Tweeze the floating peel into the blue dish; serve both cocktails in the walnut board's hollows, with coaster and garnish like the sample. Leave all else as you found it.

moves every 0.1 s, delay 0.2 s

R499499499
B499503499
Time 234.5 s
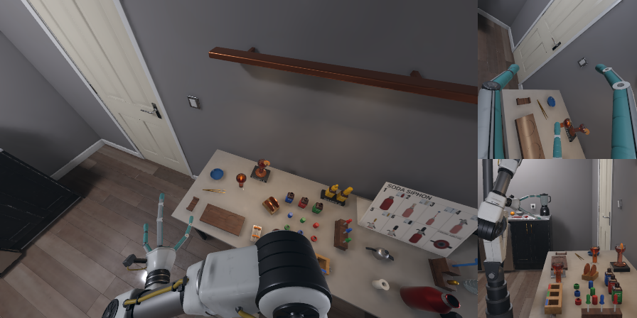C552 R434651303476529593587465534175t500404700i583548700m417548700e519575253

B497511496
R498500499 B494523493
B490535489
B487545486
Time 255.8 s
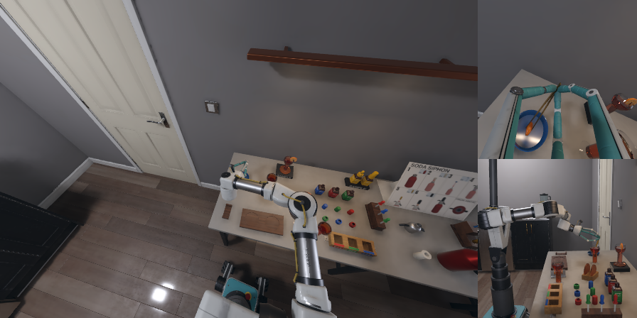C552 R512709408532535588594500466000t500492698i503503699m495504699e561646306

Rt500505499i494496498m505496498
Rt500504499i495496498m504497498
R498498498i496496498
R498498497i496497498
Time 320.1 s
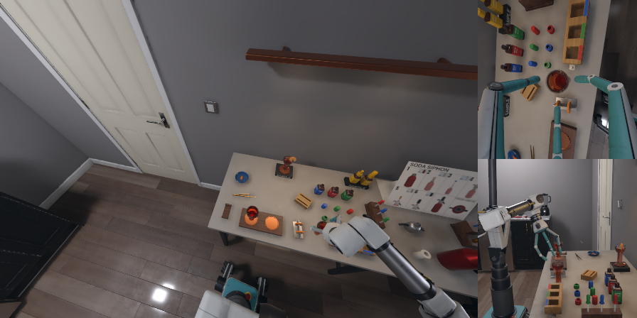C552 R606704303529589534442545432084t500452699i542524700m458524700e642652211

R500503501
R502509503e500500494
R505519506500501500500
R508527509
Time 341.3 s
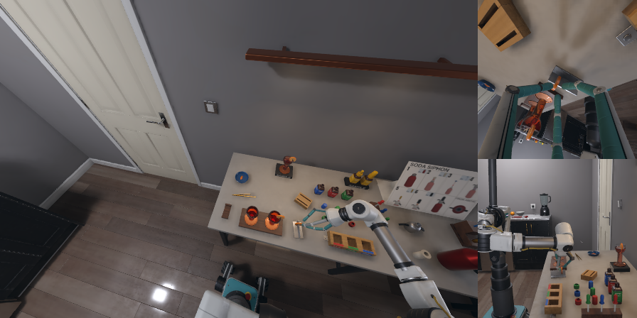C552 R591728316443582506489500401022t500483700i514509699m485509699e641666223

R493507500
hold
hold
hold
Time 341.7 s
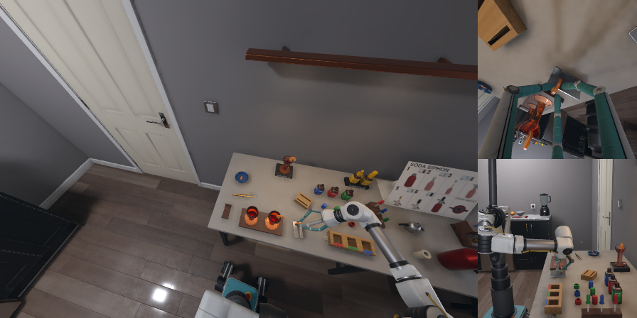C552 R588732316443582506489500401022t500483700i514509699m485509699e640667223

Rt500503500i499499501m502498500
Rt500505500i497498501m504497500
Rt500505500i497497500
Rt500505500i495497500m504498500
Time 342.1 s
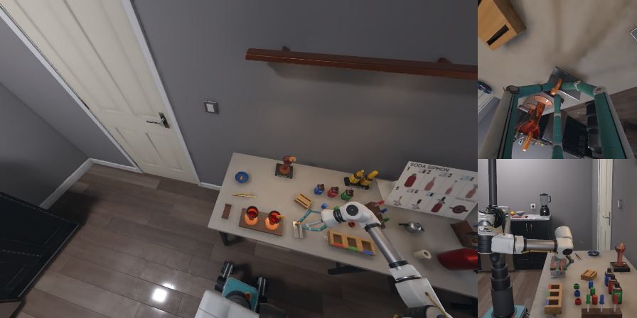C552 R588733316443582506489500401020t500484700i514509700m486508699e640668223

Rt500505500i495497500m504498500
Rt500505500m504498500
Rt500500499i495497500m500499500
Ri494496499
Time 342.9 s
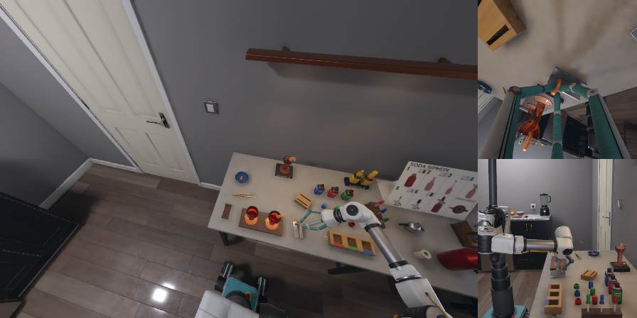C552 R588733316443582506489500401008t500488699i506504700m490505700e640668223

Ri494494497m506495498
Rt500506498m504495498
hold
hold
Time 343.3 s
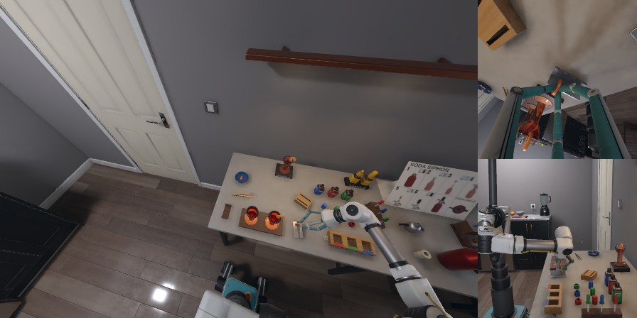C552 R588733316443582506489500401004t500490699i505505699m494505699e640668223

R498493500
R498485500
R496470500
R493457500500500499500t500507498i495493498m503495499
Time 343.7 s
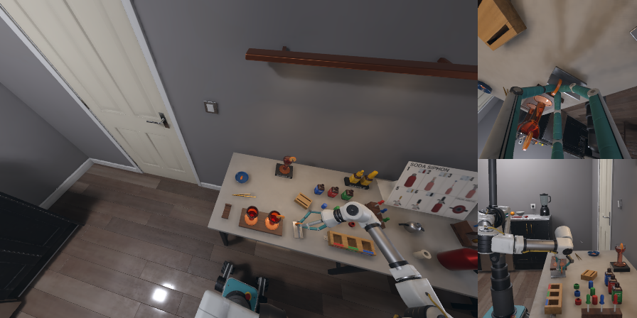C552 R588732316443582506489500401004t500490699i505504699m493504699e640667223

R485445501500501497500
R477439502499502496500e500479510
R466437504499502495500
R457439505499502495500
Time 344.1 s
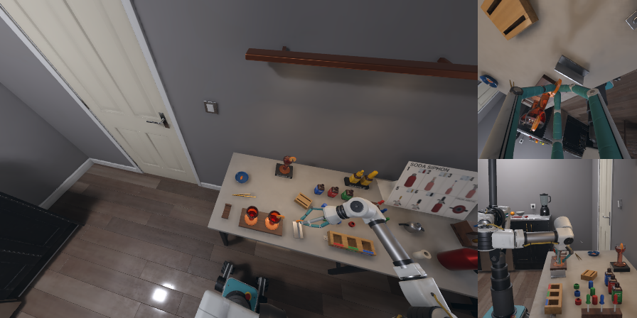C552 R586719317445583507489500401004t500490700i505504700m493504699e641664224

R449444506499502495500i496493497
R443449507499502495500
R438455507499502496500m503494498
R435460508499502496500e486475542
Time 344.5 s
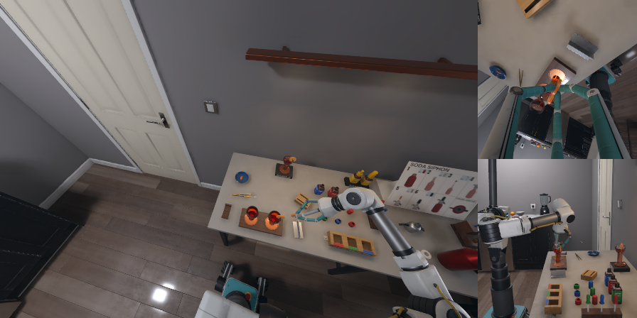C552 R573700319450586507486500401004t500490700i505504700m493504699e640657231

R431466508499502496500e482475546
R429473509499502495500i497494498e478475549
R428483509500502495500e476479548
R429495509500502496500
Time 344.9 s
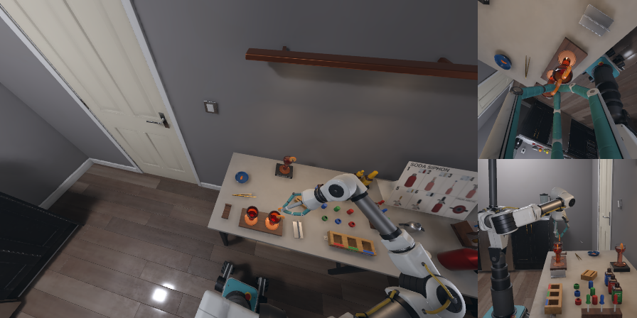C552 R556689321453588507484500401004t500489700i505504699m493503699e636649245

R437511507500502496500
R447524505500502496500
R464530503500502497500
R478527501500502498500
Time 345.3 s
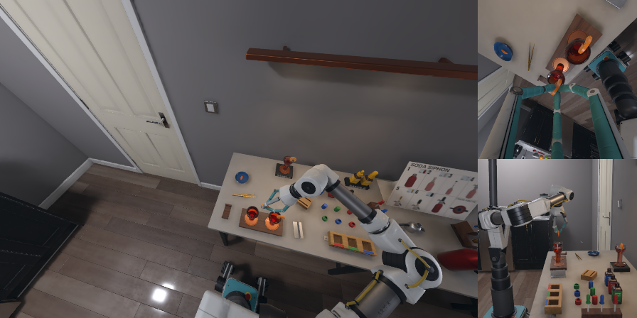C552 R533687324459591507482500402004t500489700i505504699m493503699e628643261

R489518500
R495509500500501499500
hold
hold
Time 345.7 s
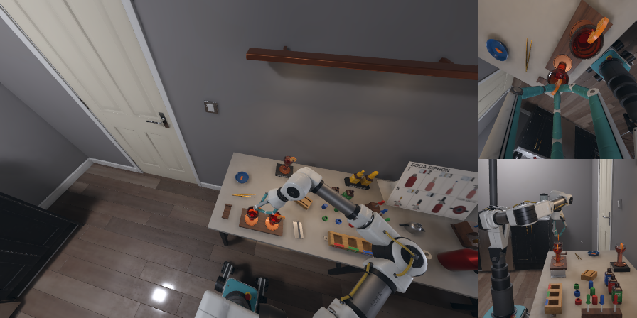C552 R526695325461592508480500402004t500489700i505504699m493503699e624644267

hold
R499499499
hold
hold
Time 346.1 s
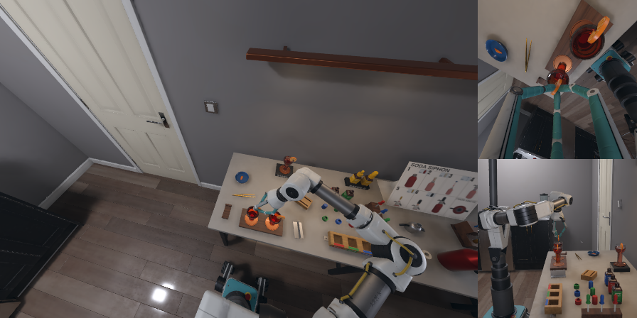C552 R526696325462592508480500402004t500489700i505504699m493503699e623644268

R499501498501499500500
R500503497502499500500
R501508496503498500500
R502511495
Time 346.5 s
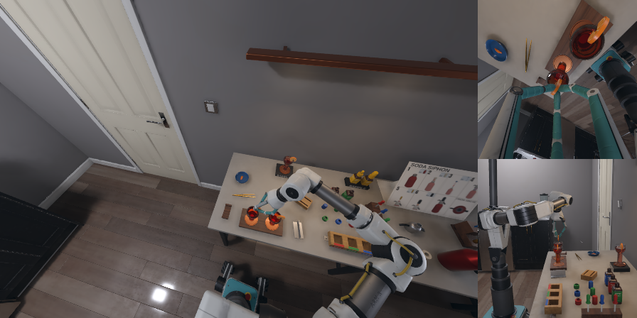C552 R526696325462592508480500402004t500489700i505504699m493503699e623644267

R502514496502499500500
R502515497
R502514498
R501512498
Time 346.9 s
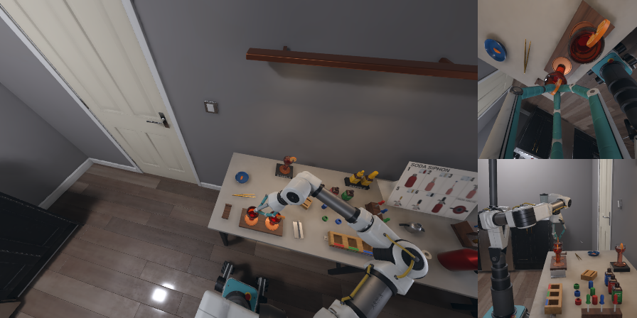C552 R527700324462592510482503402004t500489700i505504699m493503699e625646266

R501508499
R500505499
hold
Rt500506498i498496499m502496499
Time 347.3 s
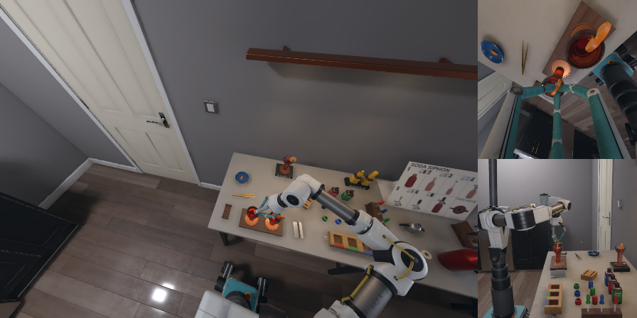C552 R528704324462592510482503402004t500489700i505504699m493503699e626648265

Rt500502499i499498499m501499499
Rt500499500i501500500m499500500
Rt500499500i501501500m499501500
Rt500498500i502501500m498501500
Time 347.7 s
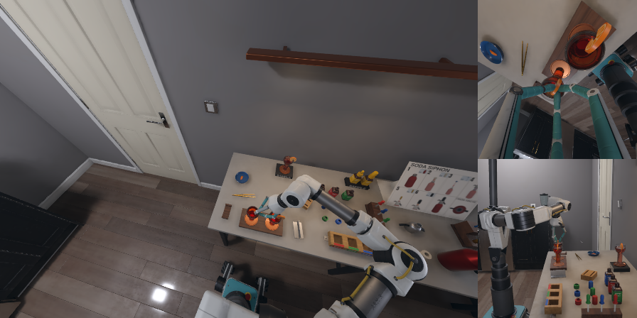C552 R528705324462592510482503402005t500489700i505504699m493504699e626649264

Rt500498500i503501500m497501500
Rt500495500i507503500m495503500
Rt500495500i508504500m494503500
Rt500497500i506503500m496503500
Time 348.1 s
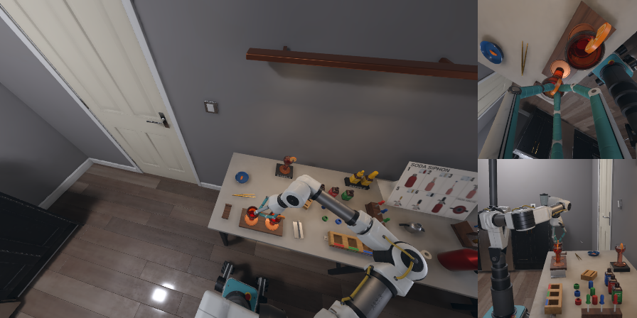C552 R528705324462592510482503402011t500486700i508505699m490505699e626649264

hold
Rt500501500
hold
hold
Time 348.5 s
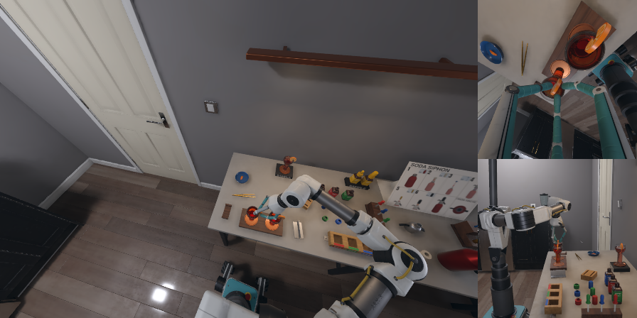C552 R528705324462592510482503402022t500482700i515509700m485508699e626649264

R499498499
R500496498
R501491497
R503485496
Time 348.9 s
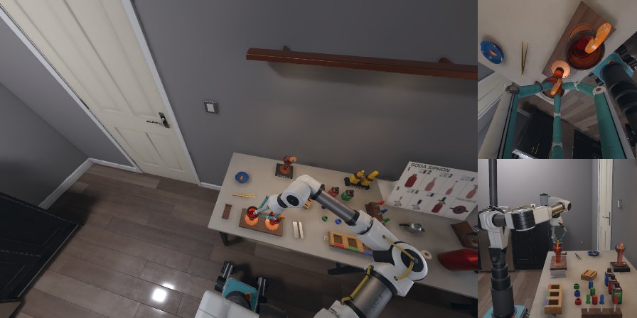C552 R528705324462592510482503402022t500483700i515509700m485508699e626649264

R504478495502500498500
R505473494504500497500t500498500i502501500m498502500e504483490
R504466489508501494500t500492500i507504500m493504500
R501460483511503492500t500487500i512506500m488507500
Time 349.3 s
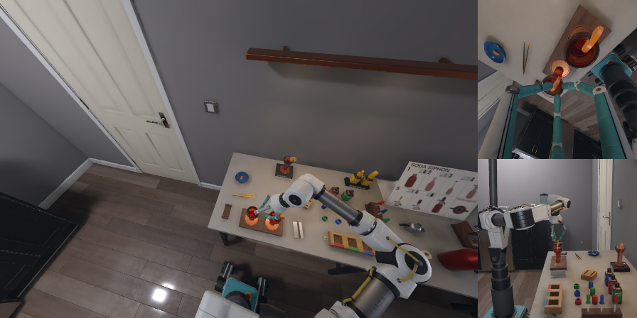C552 R529700323462592511482504402022t500483700i515509700m485508699e627647263

R498455477513503490500t500484500i515508500m485508500
R495455473513503490500t500484500i515508500m485509500
R494462476510502492500i510506500m490506500
R494471481506502495500m495503500
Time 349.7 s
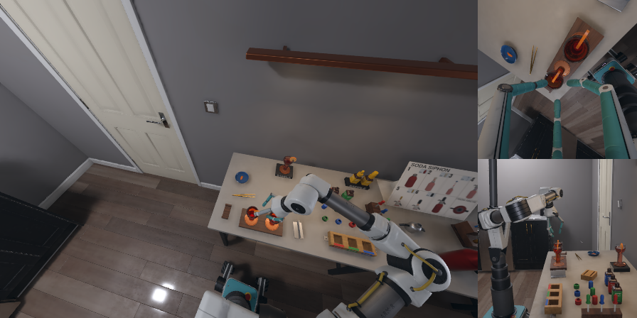C552 R530687318471593523480517404053t500467700i528516700m472516699e627638259

R496483488
hold
R499496497
hold
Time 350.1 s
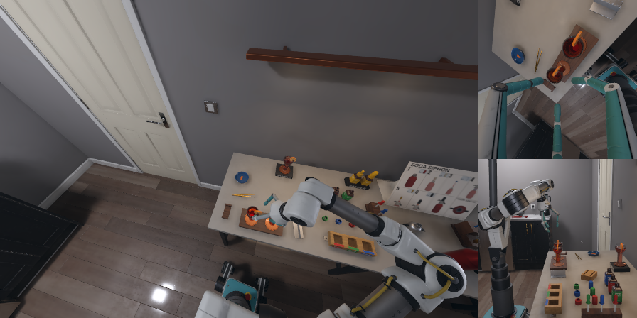C552 R530679313477592530479525406069t500459700i536521700m465521699e626629257

hold
hold
hold
hold
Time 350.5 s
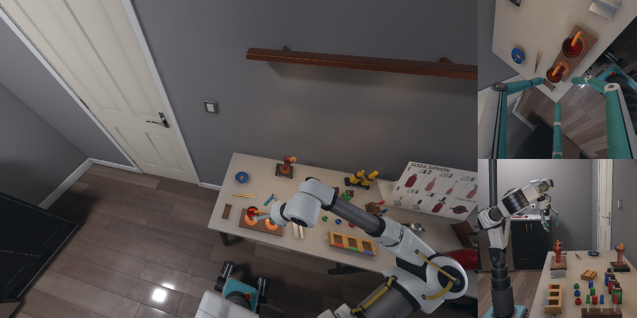C552 R530678313477593530479525406069t500459700i536521700m465521699e626629257

hold
hold
hold
hold
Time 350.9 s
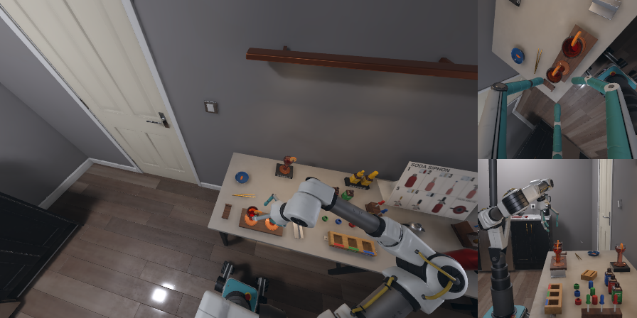C552 R530678313477593530479525405069t500459700i536521700m465521699e626629257

hold
hold
hold
hold
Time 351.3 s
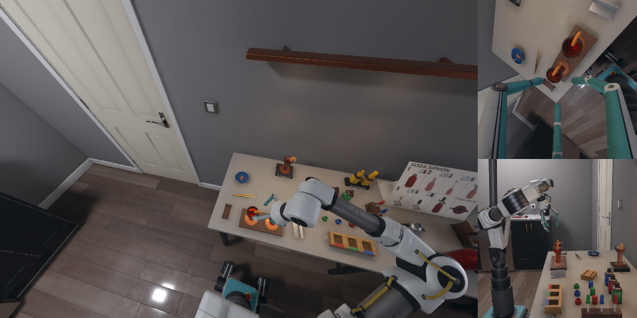C552 R530678313477593530479525405069t500459700i536521700m465521699e626629257

hold
hold
hold
hold
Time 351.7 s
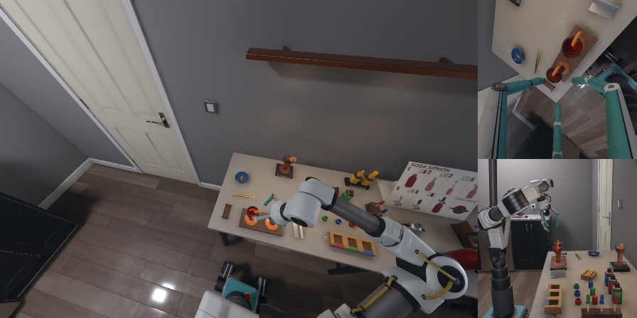C552 R530678313477593530479525405069t500459700i536521700m465521699e626629257

done
